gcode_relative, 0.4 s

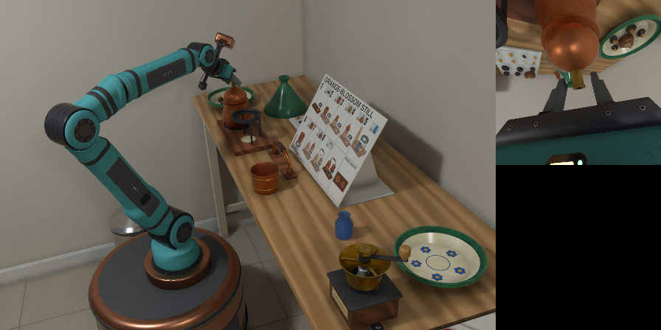R 376 309 204, 51 50 -70, -70 72 0, 42. Camera 236 -1487 872, 8 86 -50, 99 -14 -9

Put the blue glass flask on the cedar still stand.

G91 G1 X-12.4 Y-27.8 Z17.3 A0.2 B0.1 C-2.3 S42.3
